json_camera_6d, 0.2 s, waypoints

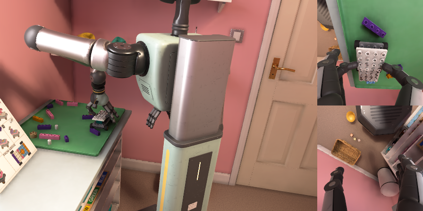R 12 96 1581, -9 92 39, -85 14 -51, 126, tips 0 -75 145, 23 74 147, 0 74 147, -23 74 147. L -305 54 1440, -6 83 55, -98 -14 10, 52, tips 0 36 133, 23 -78 145, 0 -34 135, -23 -83 143. Base. Camera 716, 9 -92 -39
{"right": {"position": [0.012, 0.096, 1.581], "rotation": [0.521, 0.377, -0.766, -0.849, 0.137, -0.510], "gripper": 0.126, "thumb": [0.000, -0.075, 0.145], "index": [0.023, 0.074, 0.147], "middle": [0.000, 0.074, 0.147], "ring": [-0.023, 0.074, 0.147]}, "left": {"position": [-0.305, 0.054, 1.440], "rotation": [-0.165, 0.537, -0.827, -0.984, -0.142, 0.105], "gripper": 0.052, "thumb": [0.000, 0.036, 0.133], "index": [0.023, -0.078, 0.145], "middle": [0.000, -0.034, 0.135], "ring": [-0.023, -0.083, 0.143]}, "base": [0.000, 0.000, 0.000]}

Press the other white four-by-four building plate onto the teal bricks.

{"right": {"position": [0.012, 0.096, 1.580], "rotation": [0.521, 0.378, -0.766, -0.849, 0.137, -0.510], "gripper": 0.126, "thumb": [0.000, -0.075, 0.145], "index": [0.023, 0.074, 0.147], "middle": [0.000, 0.074, 0.147], "ring": [-0.023, 0.074, 0.147]}, "left": {"position": [-0.306, 0.056, 1.441], "rotation": [-0.165, 0.538, -0.827, -0.984, -0.142, 0.104], "gripper": 0.037, "thumb": [0.000, 0.029, 0.131], "index": [0.023, -0.077, 0.146], "middle": [0.000, -0.024, 0.132], "ring": [-0.023, -0.088, 0.140]}, "base": [0.000, 0.000, 0.000]}
